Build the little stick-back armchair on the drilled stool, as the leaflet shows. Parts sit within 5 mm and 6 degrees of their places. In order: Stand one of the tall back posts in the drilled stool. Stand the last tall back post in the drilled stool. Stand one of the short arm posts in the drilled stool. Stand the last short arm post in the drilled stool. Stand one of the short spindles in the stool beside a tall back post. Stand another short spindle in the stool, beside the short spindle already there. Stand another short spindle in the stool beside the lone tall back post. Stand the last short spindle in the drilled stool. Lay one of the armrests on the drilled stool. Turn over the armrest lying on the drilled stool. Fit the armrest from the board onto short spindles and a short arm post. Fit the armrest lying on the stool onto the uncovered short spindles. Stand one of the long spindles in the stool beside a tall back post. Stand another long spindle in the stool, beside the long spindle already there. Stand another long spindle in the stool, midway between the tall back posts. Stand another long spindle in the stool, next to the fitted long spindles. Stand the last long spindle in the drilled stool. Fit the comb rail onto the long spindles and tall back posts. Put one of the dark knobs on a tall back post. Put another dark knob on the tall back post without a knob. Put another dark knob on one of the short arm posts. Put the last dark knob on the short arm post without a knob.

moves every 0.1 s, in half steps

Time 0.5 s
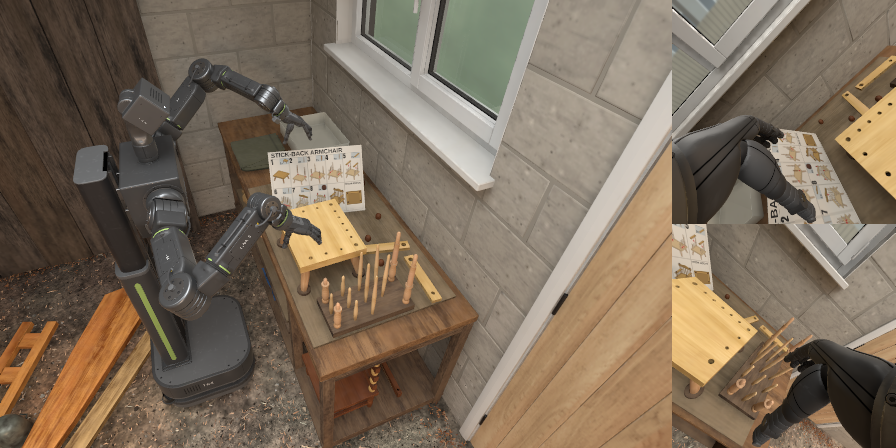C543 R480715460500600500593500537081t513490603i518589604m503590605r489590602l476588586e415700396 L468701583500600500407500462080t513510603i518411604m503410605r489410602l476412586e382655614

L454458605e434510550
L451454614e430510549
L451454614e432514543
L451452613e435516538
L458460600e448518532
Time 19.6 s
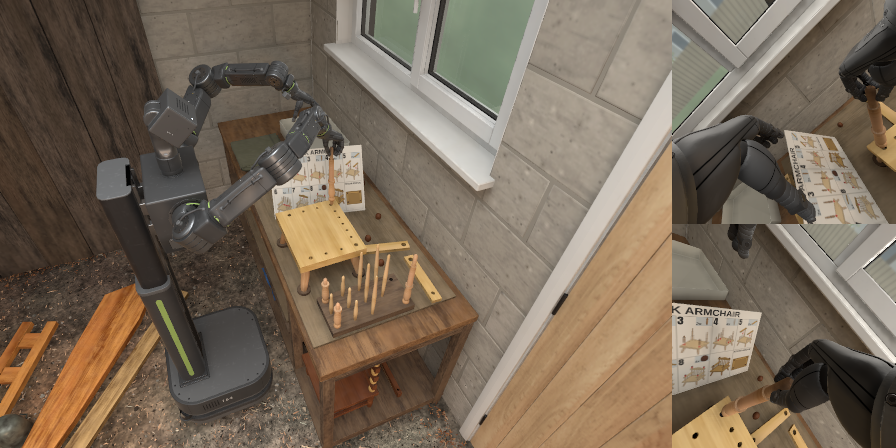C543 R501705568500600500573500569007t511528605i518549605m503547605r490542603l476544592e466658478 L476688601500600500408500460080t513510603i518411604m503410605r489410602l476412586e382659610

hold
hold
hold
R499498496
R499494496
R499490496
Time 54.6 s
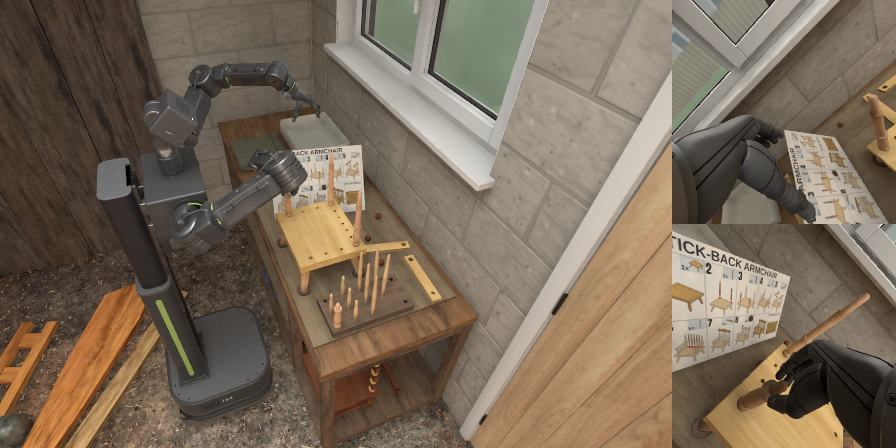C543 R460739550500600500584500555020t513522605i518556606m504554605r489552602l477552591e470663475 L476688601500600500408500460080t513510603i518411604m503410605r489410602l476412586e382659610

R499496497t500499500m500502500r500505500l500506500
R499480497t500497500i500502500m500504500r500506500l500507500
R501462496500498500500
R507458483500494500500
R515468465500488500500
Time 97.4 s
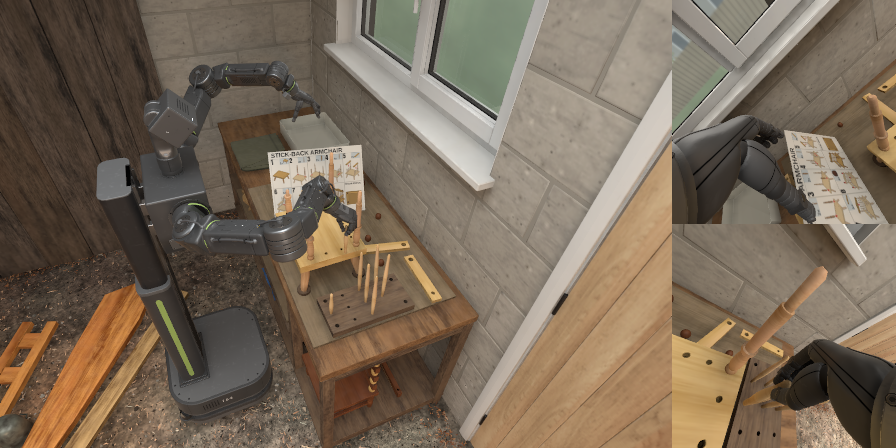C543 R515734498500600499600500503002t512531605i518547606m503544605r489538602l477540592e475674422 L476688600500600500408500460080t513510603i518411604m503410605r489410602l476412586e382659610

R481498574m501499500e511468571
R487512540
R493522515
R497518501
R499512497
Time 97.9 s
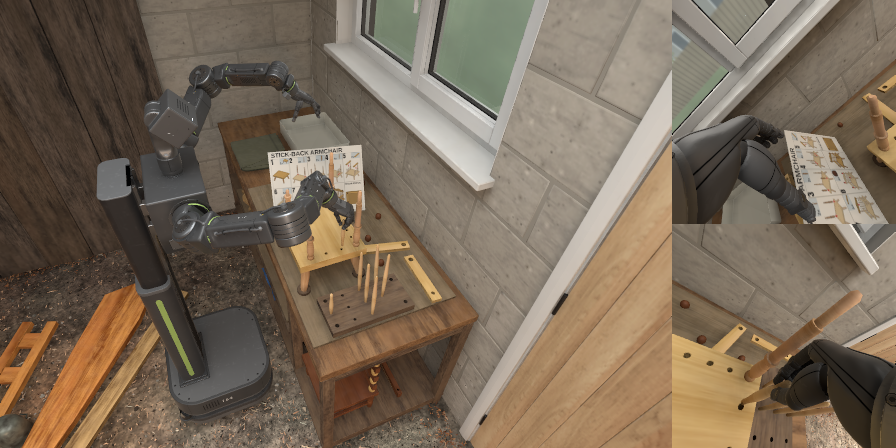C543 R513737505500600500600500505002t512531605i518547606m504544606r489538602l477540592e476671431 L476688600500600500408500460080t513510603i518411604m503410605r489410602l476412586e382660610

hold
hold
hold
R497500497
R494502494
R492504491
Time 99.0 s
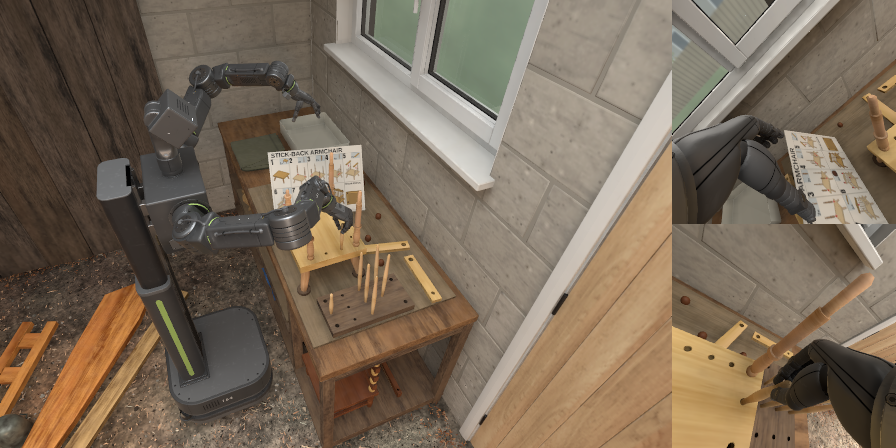C543 R512741504500600500600500506002t512531605i518547606m504544606r489538602l477540592e477673430 L476688600500600500408500460080t513510603i518411604m503410605r489410602l476412586e382660610

R498514499
R498508499
hold
hold
hold
R498504499
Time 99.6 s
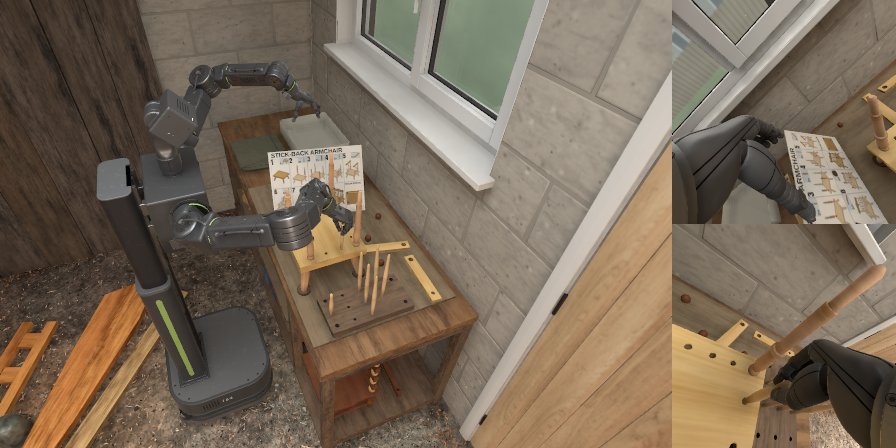C543 R512742504500600500600500506002t512531605i518547606m504544606r489538602l477540592e477674431 L476688600500600500408500460080t513510603i518411604m503410605r489410602l476412586e382660610

R497512501
R497518503t501506498
R496518505t501505498i500497499
Rt500502500i500499500m500499500
R497506501t500499500i500501500m500501500r500501500
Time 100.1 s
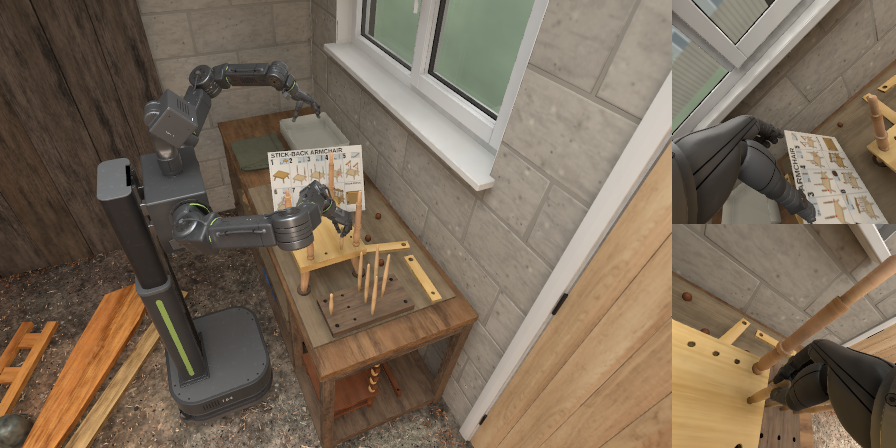C543 R512745505500600500600500506003t513530605i518548606m504544606r489538602l477540592e478675432 L476688600500600500408500460080t513510603i518411604m503410605r489410602l476412586e382660610

Rt500498500m500502500r500502500l500502500
Rt500498500i500502500m500503500r500503500l500503500
Rt500497500i500502500m500503500r500503500l500504500
Rt500495500i500505500m500507500r500507500l500506500
Rt500497500m500507500r500509500l500511500
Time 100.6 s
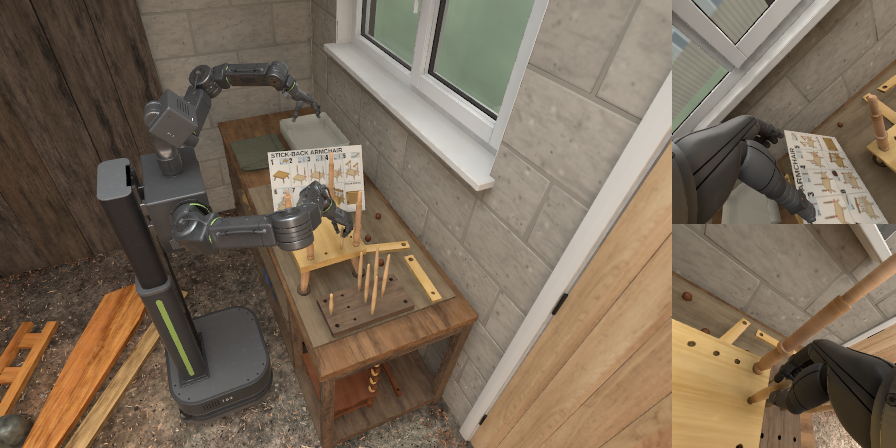C543 R512746505500600500600500506013t513526605i518552606m503550606r489544602l477546592e478676432 L476688600500600500408500460080t513510603i518411604m503410605r489410602l476412586e382660610

Rm500505499
Rr500508500
Ri500500499l500504500
hold
R498494499t500499499i500501499m500501500r500502500l500503500
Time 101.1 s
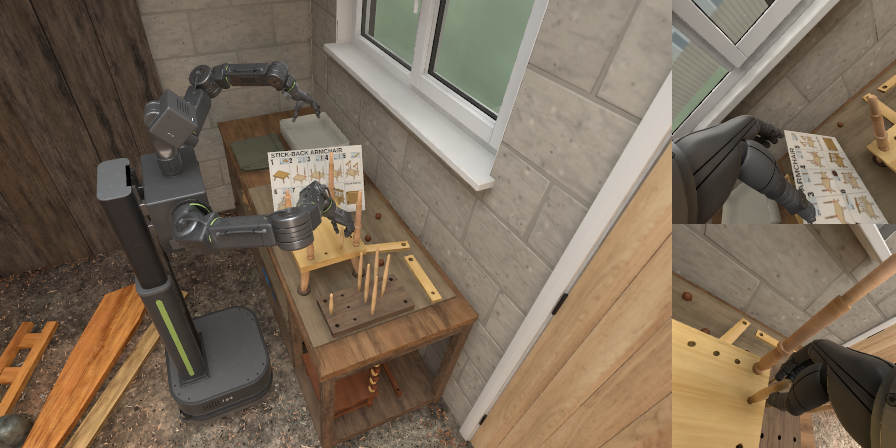C543 R512746505500600500600500506016t513525605i518553605m503554605r489554602l476555592e478675432 L476688600500600500408500460080t513510603i518411604m503410605r489410602l476412586e382660610

R498476499t500497499i500504500m500503500r500504500l500504500
R499456497e491476495
R497442491t500498500
R495442482
R490474459500504500500
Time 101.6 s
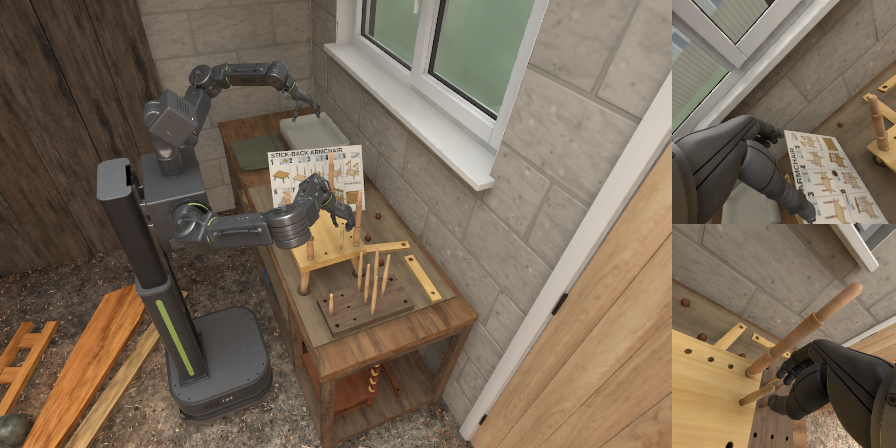C543 R511737503500600500600500505022t513522604i518557605m503556605r489557602l476559592e476671430 L476688601500600500408500460080t513510603i518411604m503410605r489410602l476412586e382659610

R488514433500506500500
R485550409500510500500
R483572396500510500500e481540422
R480580391500512500500
R479582388498512499500
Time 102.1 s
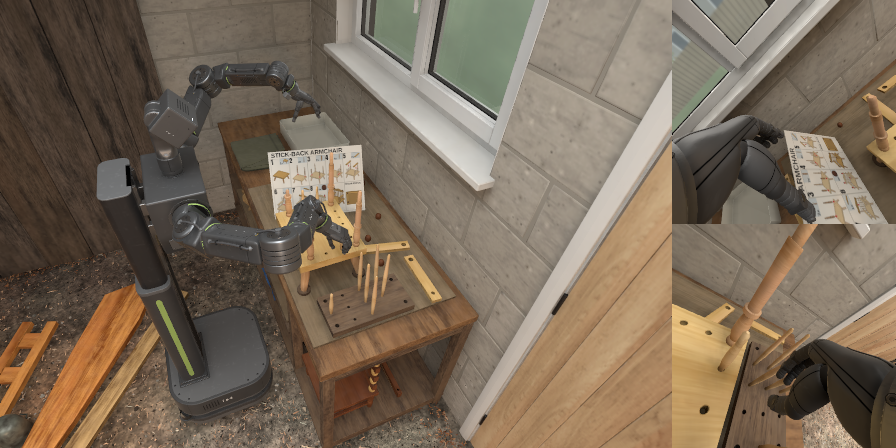C543 R508748484500600501600500498022t513522604i518557605m503556605r489557602l476559592e472677415 L476688600500600500408500460080t513510603i518411604m503410605r489410602l476412586e382660610

R479582388498512499500
R479584388499512502500e455574412
R480582393499512502500e446584411
R482580400500510500500e443584423
R487574422498508499500e458566447
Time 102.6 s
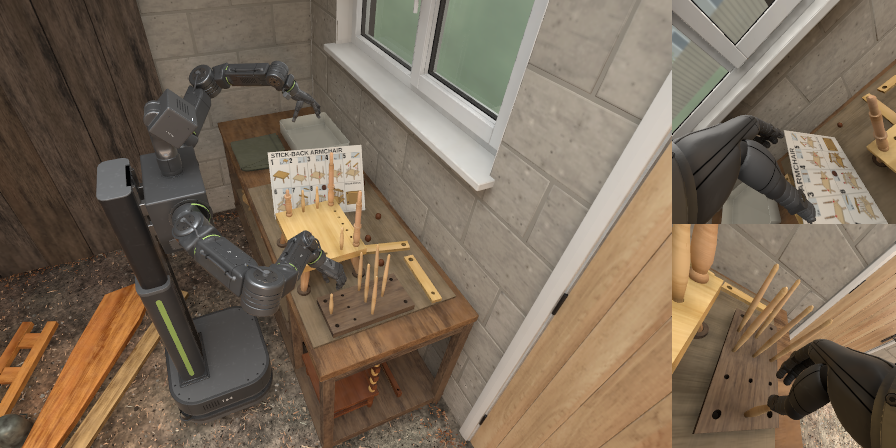C543 R505766461500600501600500490022t513522604i518557605m503556605r489557602l476559592e463693396 L476688600500600500408500460080t513510603i518411604m503410605r489410602l476412586e382659610

R491570451
R495564477
R496556492
R498538499
hold
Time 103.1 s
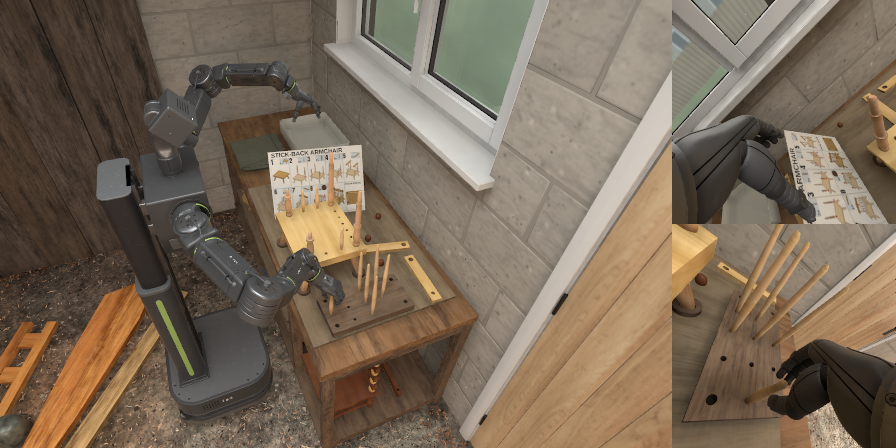C543 R504778457500600500599500489022t513522604i518557605m503556605r489557602l476559592e461700394 L476688600500600500408500460080t513510603i518411604m503410605r489410602l476412586e382659610

hold
hold
hold
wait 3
R497500501
Rt500503500i500498500m500498500r500497500l500497500
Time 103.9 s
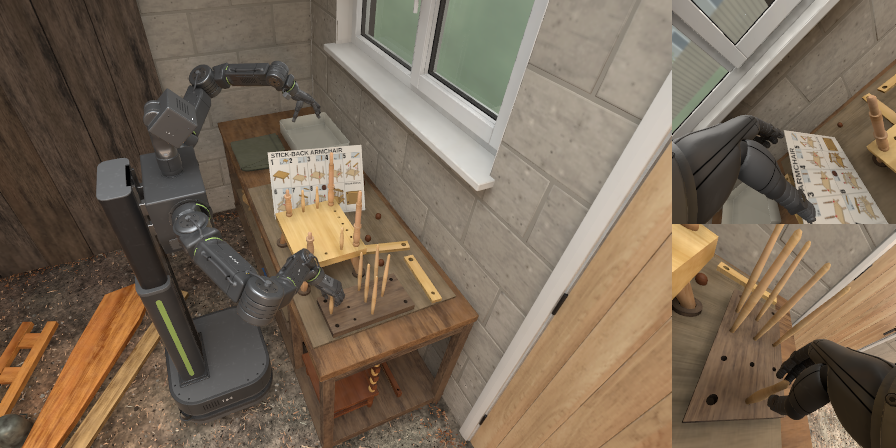C543 R504778457500600500599500489022t513522604i518557605m503556605r489557602l476559592e461700394 L476688600500600500408500460080t513510603i518411604m503410605r489410602l476412586e382659610

Rt500505500i500496500m500495500r500495500l500495500
R497500501i500496500r500495500l500494500
Rt500504500i500496500m500495500r500495500l501494500
Rt500504500i500496500m500495500r500495500l501494500
Ri500496500m500495500r500495500l500494500
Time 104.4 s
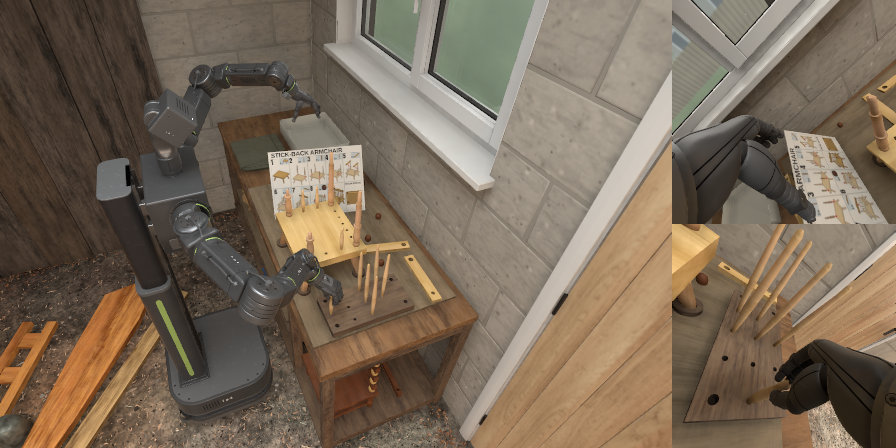C543 R504779457500600500599500489009t513529604i518551605m503549605r489550602l477550592e461700395 L476688600500600500408500460080t513510603i518411604m503410605r489410602l476412586e382659610

Rt500504500i500495500m500495500r500494500l500494500
Rt500504500i500495500m500495500r500494500l500495500
Rt500503500i500495500m500495500r500495500
Rt500503499i499499499m500500499
Rt500505498i499499499
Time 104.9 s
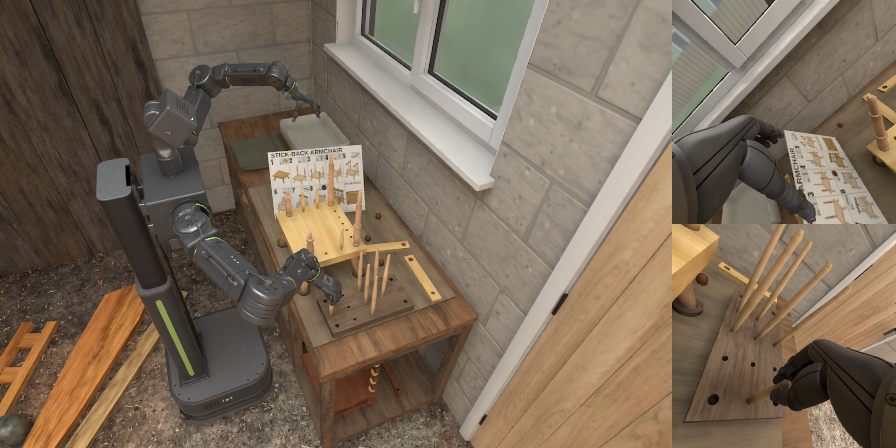C543 R504779457500600500599500489003t513530605i518547606m503544606r489543602l477544592e461700395 L476688600500600500408500460080t513510603i518411604m503410605r489410602l476412586e382659610

Rt500508498i499496499m500498499r500498500l500498500
Rt500506499i500495499r500497500l500497500
R498498499
hold
hold
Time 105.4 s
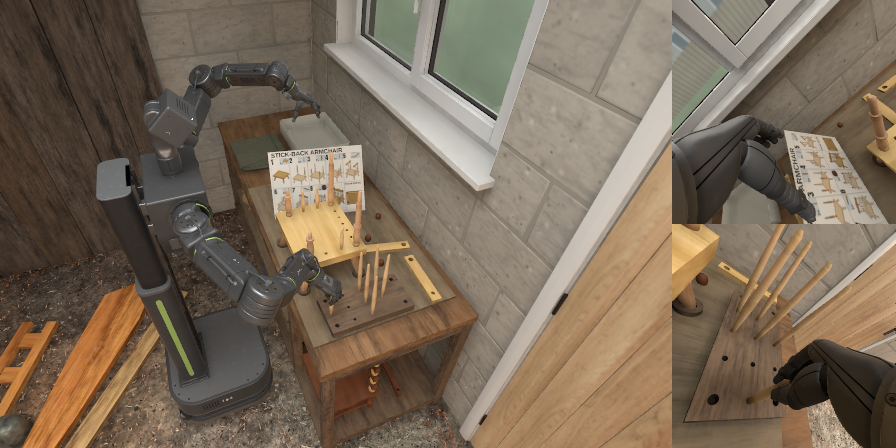C543 R504779457500600500599500489002t512531605i518548606m503545606r489540602l477541592e461700395 L476688600500600500408500460080t513510603i518411604m503410605r489410602l476412586e382659610

R498478499
R498458499
R498434499
R497422501
R498416506
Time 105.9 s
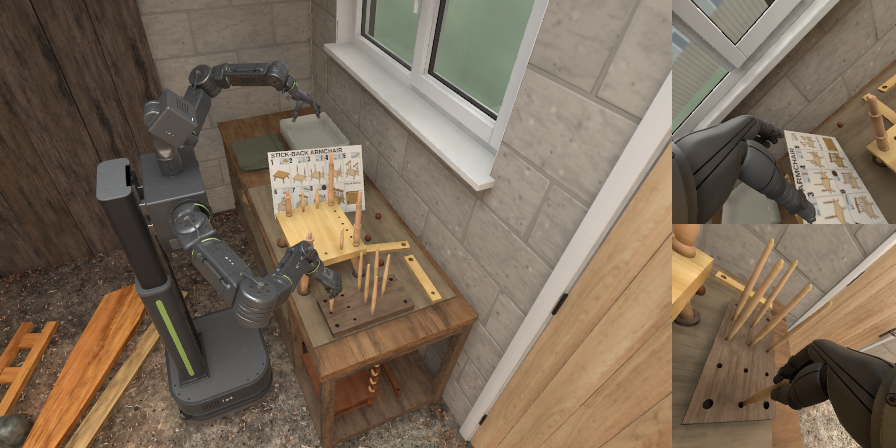C543 R504768457500600500599500489002t512531605i518548606m503544606r489539602l477541592e458698392 L476688600500600500408500460080t513510603i518411604m503410605r489410602l476412586e382659610

R497416516500496500500
R494414538500490500500
R491412560500484500500
R486410584500480500500
R485412598500476500500e549444556
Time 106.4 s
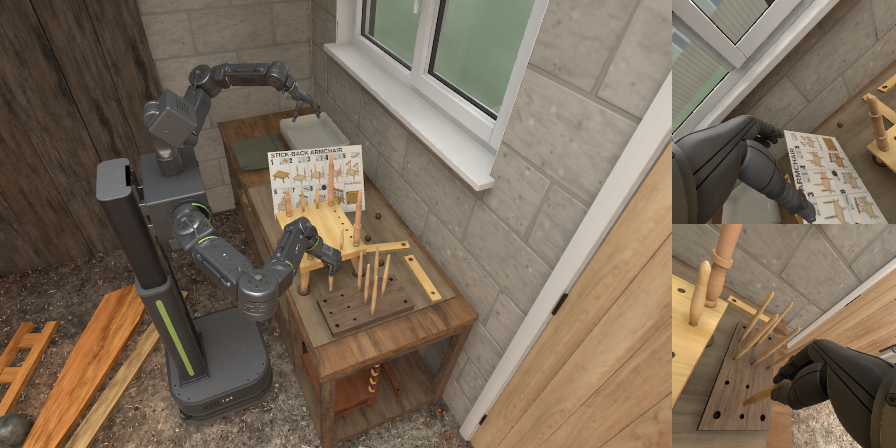C543 R503751466500600500600500496002t512531605i518548606m503544606r489539602l477541592e460694394 L476688600500600500408500460080t513510603i518411604m503410605r489410602l476412586e382659610

R484414608500472500500e552424573
R484416610500472500500e545406582
R483426612500472500500e539404588
R482442608500474500500e532418590
R485468592500478500500e528446578
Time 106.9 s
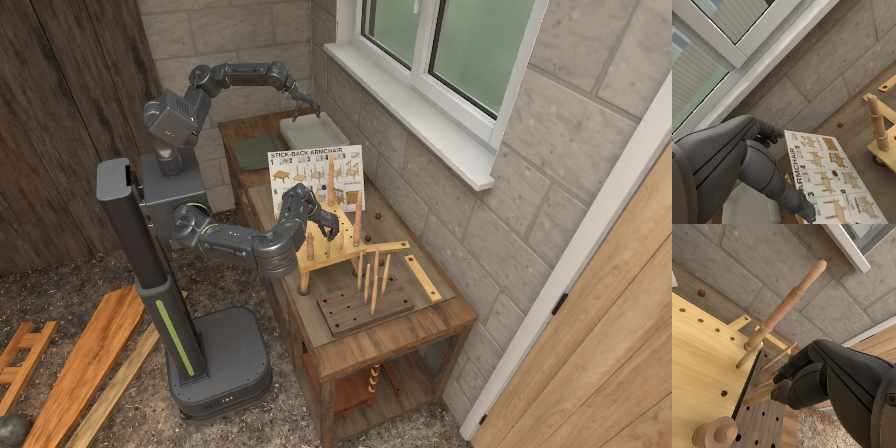C543 R500734491500600499598500518002t512531605i518548606m503544606r489539602l477541592e470676411 L476688600500600500408500460080t513510603i518411604m503410605r489410602l476412586e382659610

R488492570502484501500
R493512542
R496522518t501506498
R499518504
R498510499
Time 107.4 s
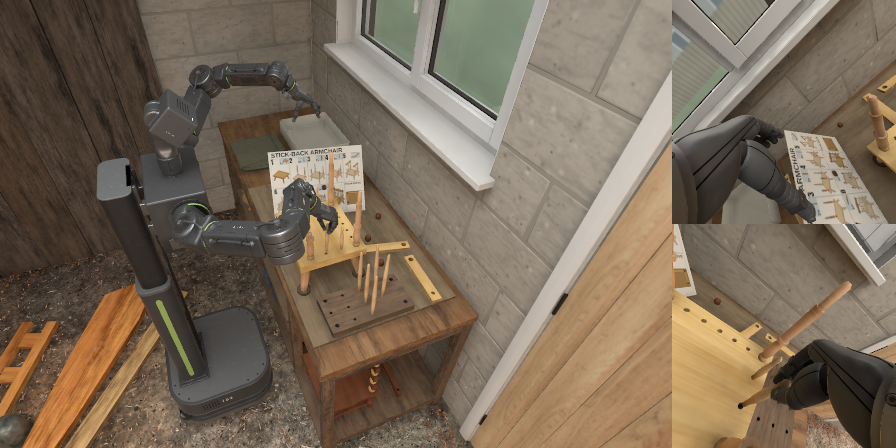C543 R499737499499600500597501523002t513531605i518548606m503544606r489539602l477541592e473674419 L476688600500600500408500460080t513510603i518411604m503410605r489410602l476412586e382659610

hold
hold
hold
R499510497
R496522499
R496530499
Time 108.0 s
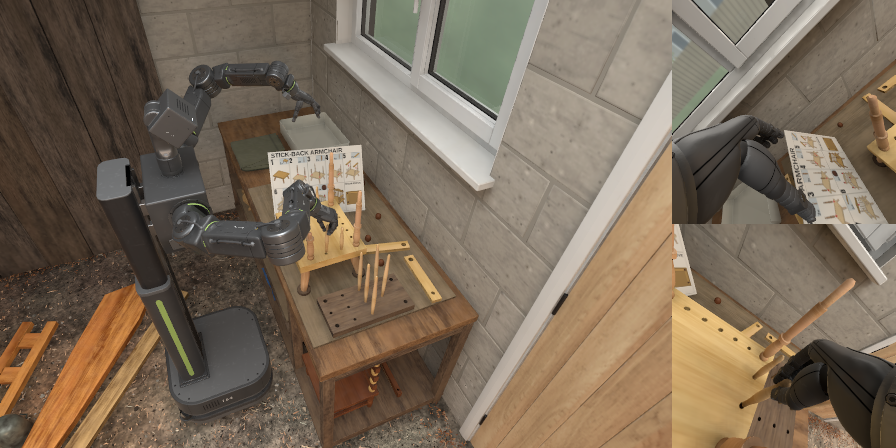C543 R499738499500600500597500523002t513531605i518548606m503544606r489539602l477541592e474675419 L476688600500600500408500460080t513510603i518411604m503410605r489410602l476412586e382660610

R496528499
R498520499
R498510499
R498504499
hold
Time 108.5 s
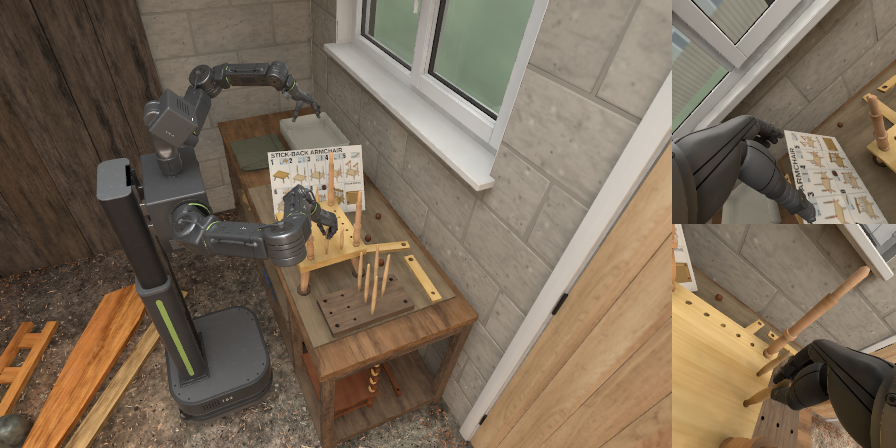C543 R499743499500600500597500523002t513531605i518548606m503544606r489539602l477541592e475677420 L476688600500600500408500460080t513510603i518411604m503410605r489410602l476412586e382659610

hold
hold
R497506497
R495512496
R495518496
R494518498t501504499m500499500
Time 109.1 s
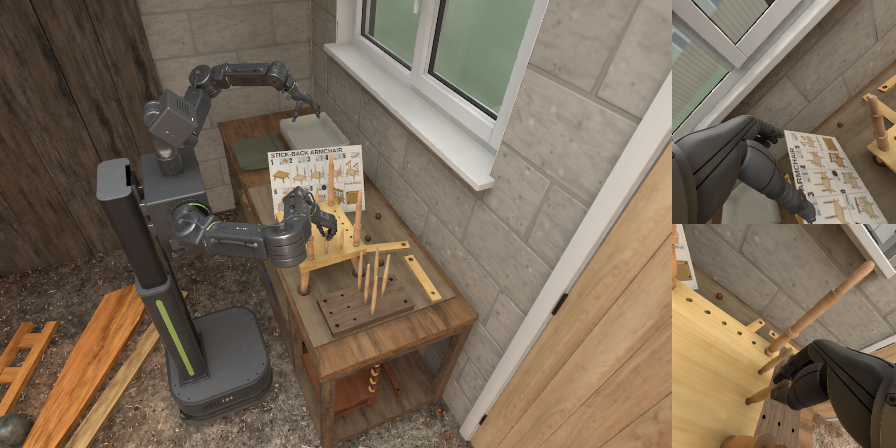C543 R498745499499600500597501523002t513531605i518548606m503544606r489539602l477541592e475678420 L476688600500600500408500460080t513510603i518411604m503410605r489410602l476412586e382660610

Rt500501500i500499500
Rt500499500i500501500m500501500r500501500l500501500
Rt500499500i500502500m500502500r500502500l500502500
Rt500498500i500502500m500503500r500503500l500503500
R499500497t500497500i500503500m500503500r500503500l500503500
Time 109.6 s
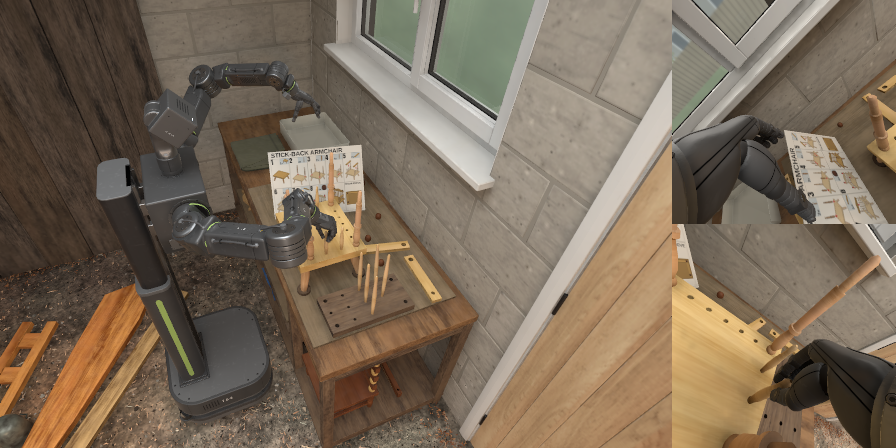C543 R498746499500600500597500523005t513530605i518549606m503546606r489541602l477542592e475678420 L476688600500600500408500460080t513510603i518411604m503410605r489410602l476412586e382660610

Rt500495500i500505500m500507500r500507500l500506500
Rr500512500l500511500
Rt500498500i500502500
Ri500500499
Rl500503500
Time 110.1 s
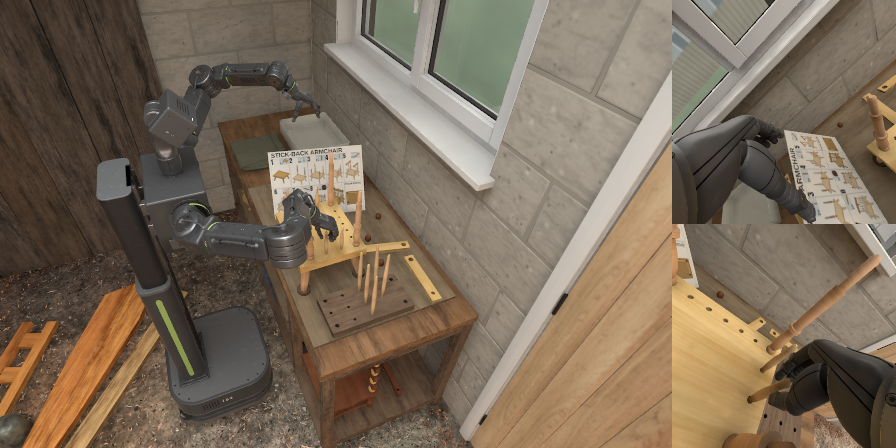C543 R498746499499600500597500523016t513525605i518554606m503553606r489553602l477554592e475678420 L476688600500600500408500460080t513510603i518411604m503410605r489410602l476412586e382659610

hold
R498496499t500499499i500501500m500502499r500501500l500502500
R498484499t500497499i500503500m500504499r500503500l500504500e497486503
R498470499t500497500
R498454499
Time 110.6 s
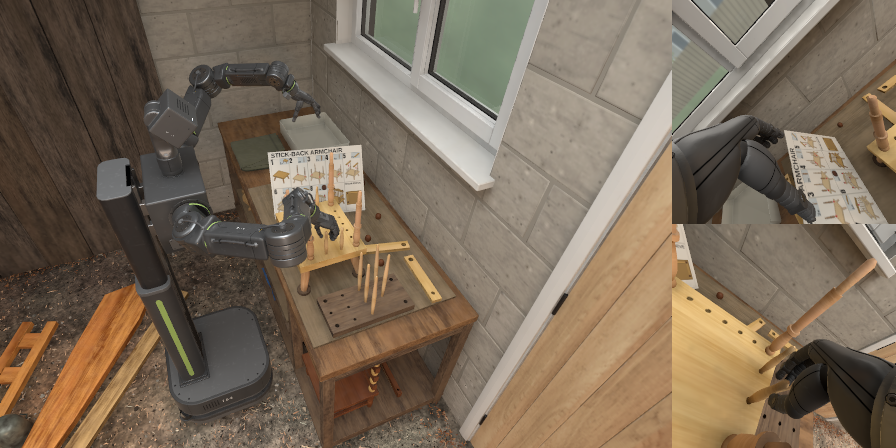C543 R498744499500600500597500523020t513523604i518556605m503556605r489556602l477558592e475677420 L476688600500600500408500460080t513510603i518411604m503410605r489410602l476412586e382659610

R498442499
R498432499
R498432499
R498444499e486470498
R498460499e487470500
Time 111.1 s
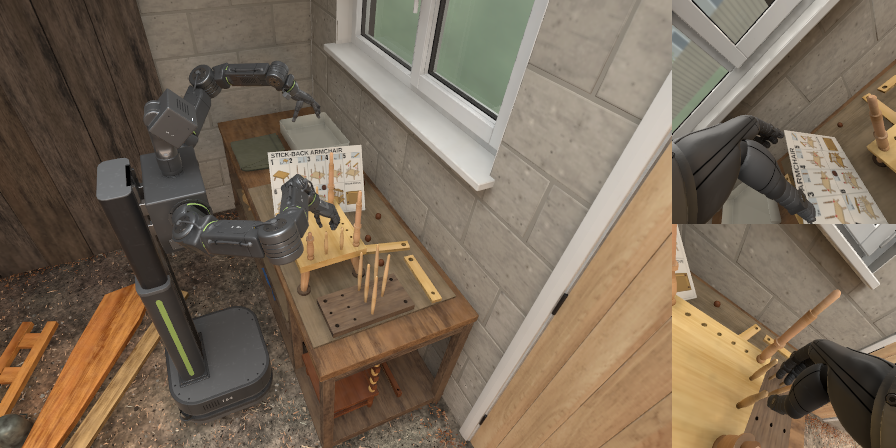C543 R498731499500600500597500523022t512522605i518556605m503557605r489557602l477559592e472672418 L476688600500600500408500460080t513510603i518411604m503410605r489410602l476412586e382659610

R499478497
hold
hold
R498498499
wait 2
B500499498
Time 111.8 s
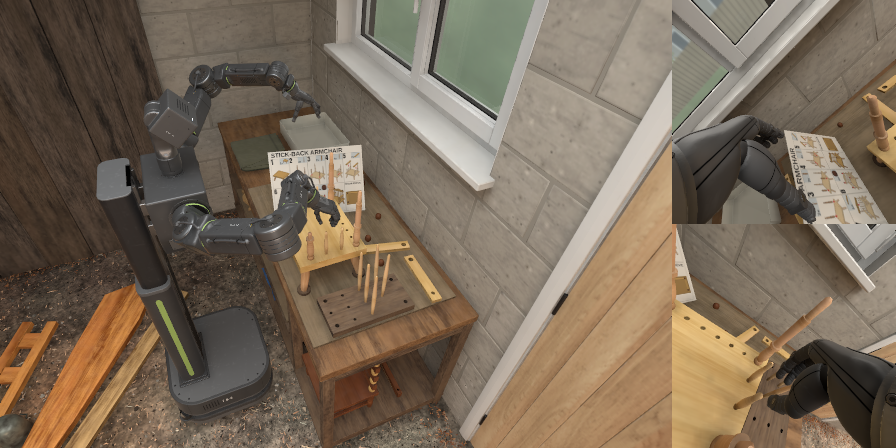C543 R498729499500600500597500523022t512522605i518556605m503557605r489557602l477559592e471669418 L476688600500600500408500460080t513510603i518411604m503410605r489410602l476412586e382660610

B502496490
B503492479
B505488468
B507483458
B508479448
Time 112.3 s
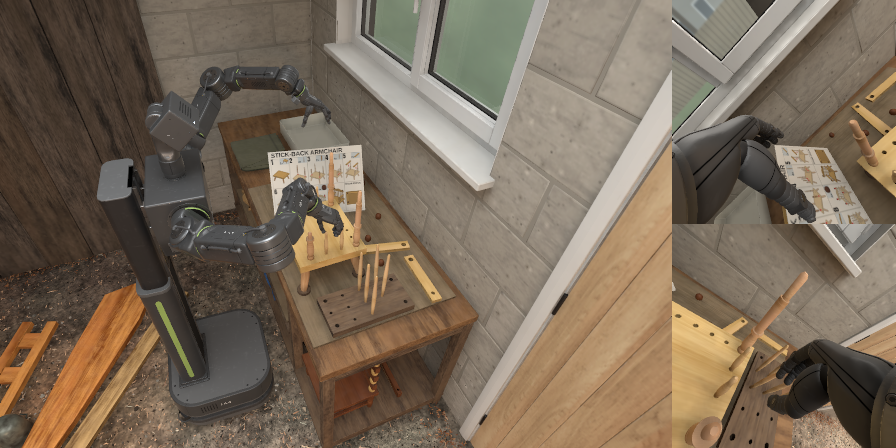C543 R502729484500600500599500515022t512522605i518556605m503557605r489557602l477559592e468669406 L488688588500600500405500468080t513510603i518411604m503410605r489410602l476412586e396659605

B509476440
B509473432
B510471427
B511469422
B512468419
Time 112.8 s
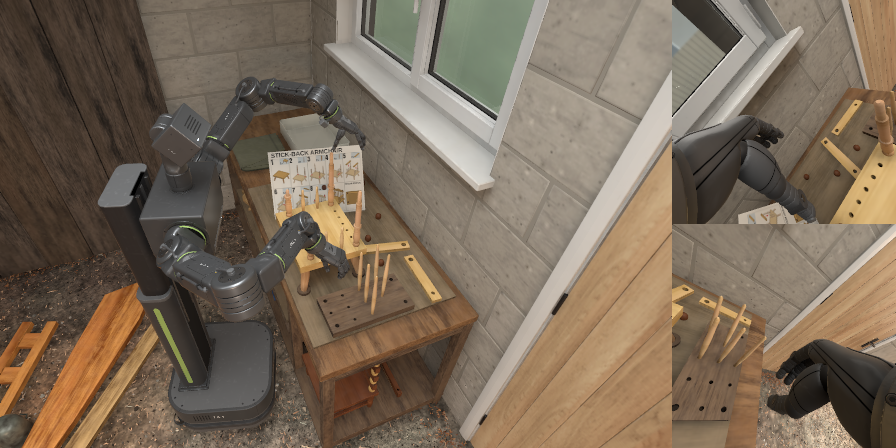C543 R506729440500600500599500490022t512522605i518556605m503557605r489557602l477559592e453669373 L519688543500600500400500493080t513510603i518411604m503410605r489410602l476412586e433660583

B511467418
B511468419
B511469421
B511470424
B510471429
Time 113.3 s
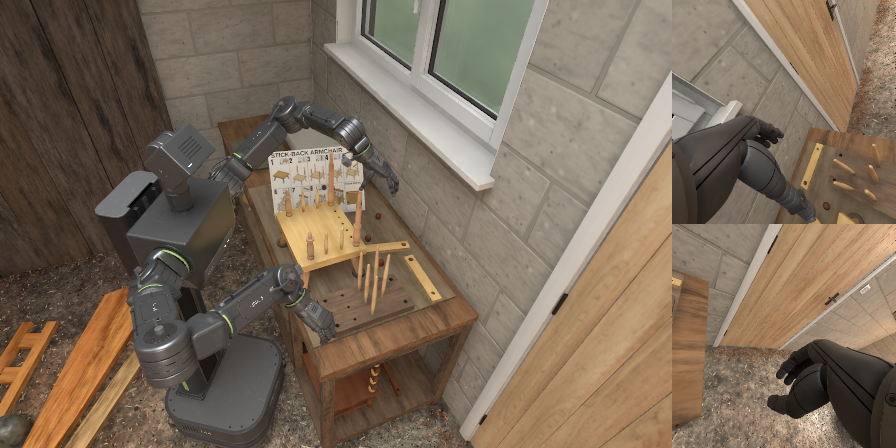C543 R496729389500600501592500461022t512522605i518556605m503557605r489557602l477559592e426669340 L538688484500600500402500522080t513510603i518411604m503410605r489410602l476412586e468659547

B509474435
B508478443
R497498503498500499500 B507481452
B506485462
B504489472
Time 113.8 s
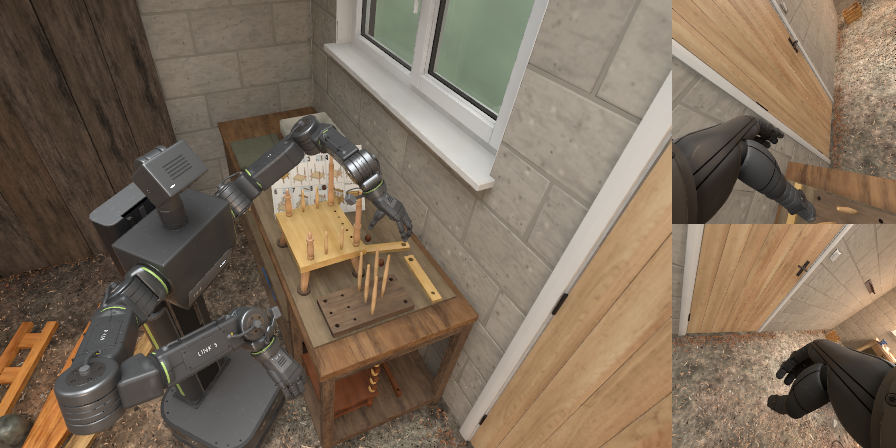C543 R481729356500600500583500444022t512522605i518556605m503557605r489557602l477559592e403669322 L541688441500600500409500541080t513510603i518411604m503410605r489410602l476412586e485659518

B502494483
hold
hold
hold
hold
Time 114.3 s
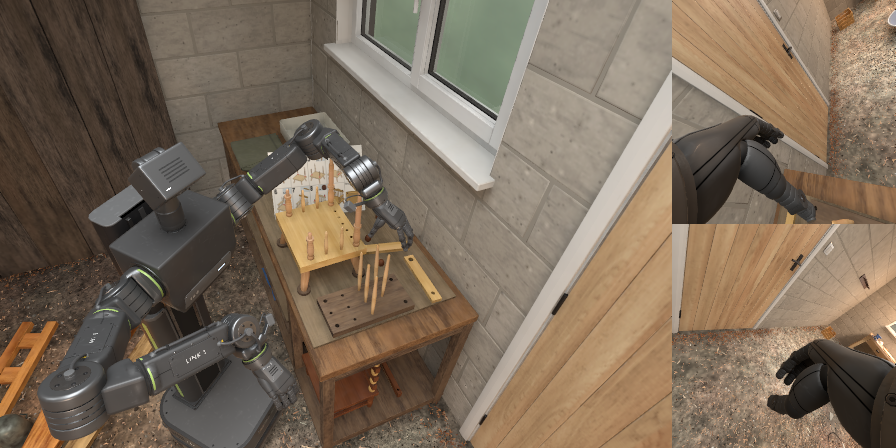C543 R478729353500600500581500441022t512522605i518556605m503557605r489557602l477559592e400669320 L541688436500600500410500544080t513510603i518411604m503410605r489410602l476412586e487660513

hold
hold
hold
hold
hold
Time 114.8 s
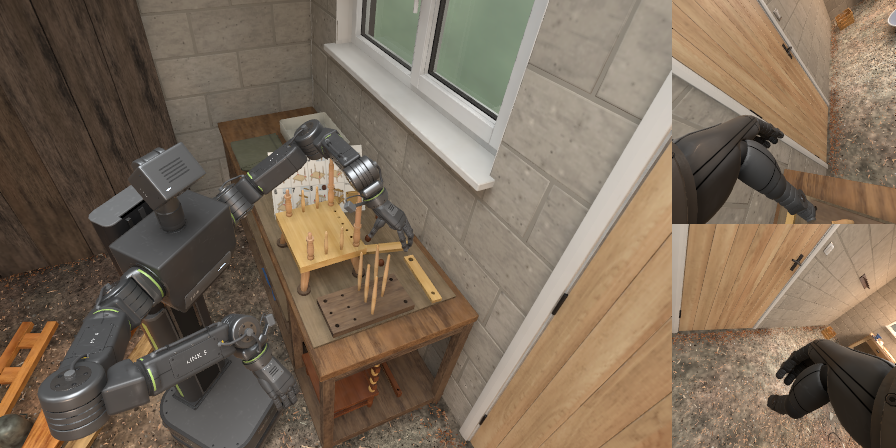C543 R478729352500600500581500441022t512522605i518556605m503557605r489557602l477559592e400669321 L541688436500600500410500544080t513510603i518411604m503410605r489410602l476412586e487660513

R497506501e502506501 L497506501e501506496
R498520499e502522501 L498520499e501522496
R498538499e502540501 L498538499e501540496
R498554499e504554499 L497554501e503554499
R497562501e504560499 L497562501e504558501
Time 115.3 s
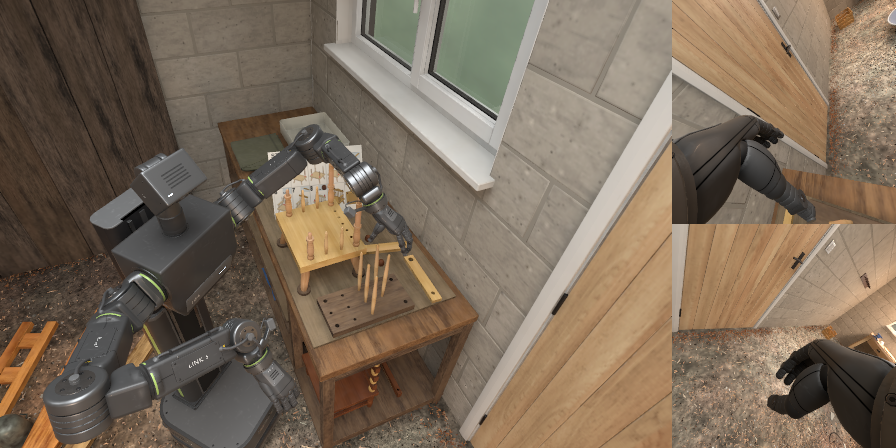C543 R478734352500600500581500441022t512522605i518556605m503557605r489557602l477559592e400674320 L541694435500600500410500544080t513510603i518411604m503410605r489410602l476412586e487665513

R497562501e504558499 L497562501e504558501
R497554501e504554499 L497554501e503554499
R497540501e499546502 L497540501e499546496
R497522501e499532502 Le500532494
hold
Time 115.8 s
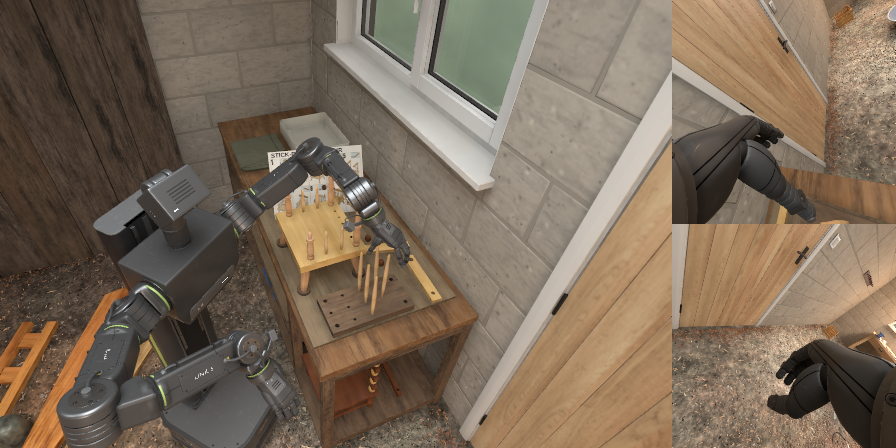C543 R478745352500600500581500441022t512522605i518556605m503557605r489557602l477559592e400685320 L541704436500600500410500544080t513510603i518411604m503410605r489410602l476412586e487676513

hold
hold
hold
L499480502t500497501i500503501m500503500r500503500l500502501e494486492
L503456503500502500500t500492501i500509501m500509500r500509500l500506503e488472486
L510428507501506498500t500488501i500512501m500512500r500512500l500508504e486466479
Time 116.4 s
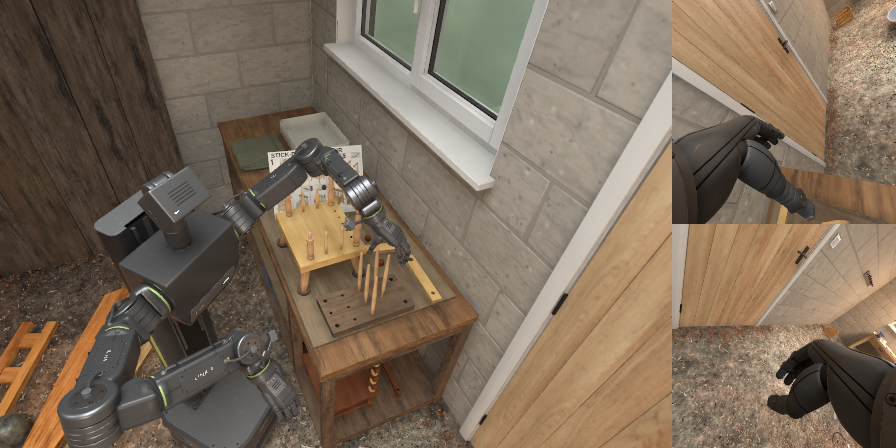C543 R478745353500600500581500441022t512522605i518556605m503557605r489557602l477559592e400685320 L542702436500600500410500544080t513507604i518415605m503414605r490414602l476415587e487674512

L521410513503510499500t500488500i500511500m500512500r500512500e486464472
L538400525503518499500t500494501i500502500m500501500r500505500l500505502e491466463
L551402537505522497500t501477499i500511500m500506500r500504500l501505502e493470458
L555430558506526496500t500496500i500501500m500501500e497484476
L551470577506528496500t501481497i500510499m500507499e503506505
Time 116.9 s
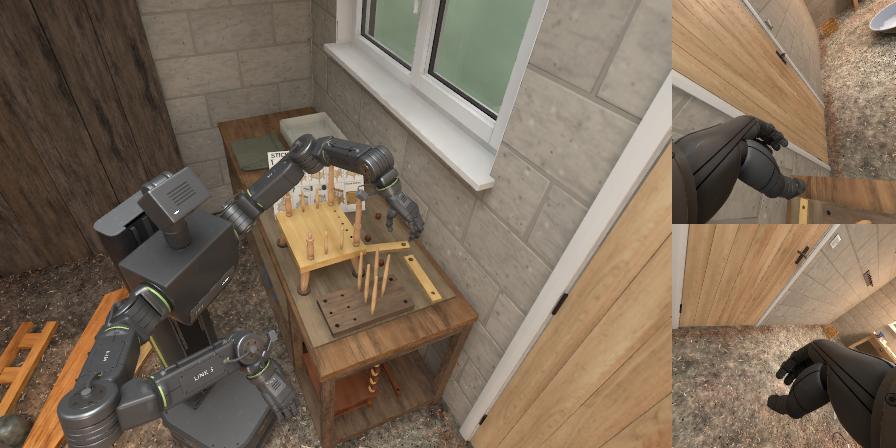C543 R478745352500600500581500441022t512522605i518556605m503557605r489557602l477559592e400685320 L550683441501600503416499555045t513485605i518429606m503425605r490425602l477423591e484668506

L540522592506526496500t499508500i500498500m500502500r500502500l500502501e506530542
L530562602505524497500t499509500i500497500m500501500r500501500l499500500e506550567
L522586602505520497500i500495500m500498500r500499500l499500500e502560580
L518594600505518497500m500499500r500499500l500499500e500564580
L516598600505518497500e495566574
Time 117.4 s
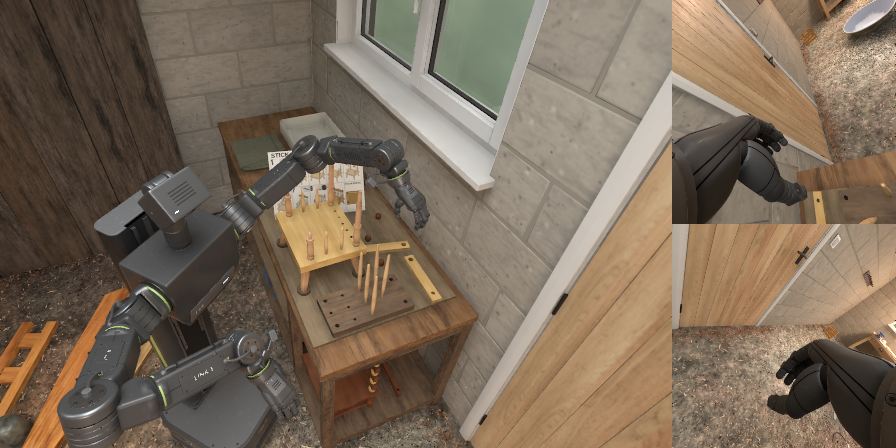C543 R478745353500600500581500441022t512522605i518556605m503557605r489557602l477559592e400685320 L557694462504600506427499568054t512494605i518427605m503426605r490426602l477426592e485677519

L515598597504518499500e496572566
L515598597504518499500e494572559
L515598597505518497500e491568554
L515598599505518497500e487562548
L515598597505518497500
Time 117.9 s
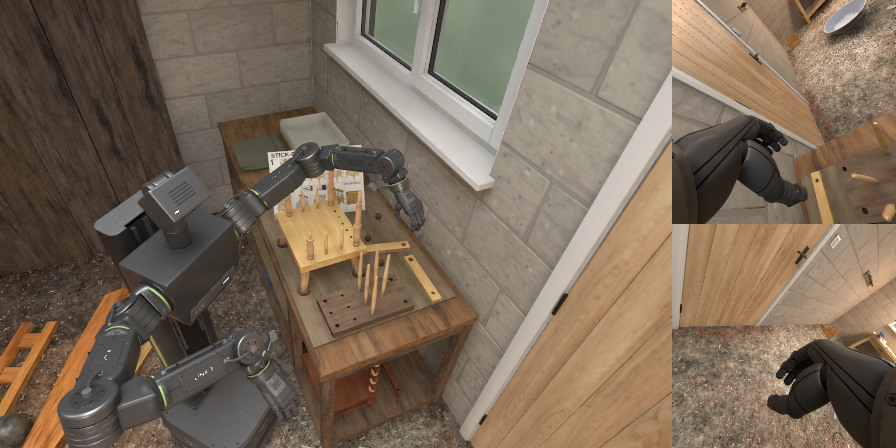C543 R478745353500600500581500441022t512522605i518556605m503557605r489557602l477559592e400685320 L561716483506599508437498578055t512494605i518426605m503426605r490426602l477424591e483692532

L515598597504518499500
L515598597504518499500
L515596597505518497500
L515596597505518497500
L513596597505518497500
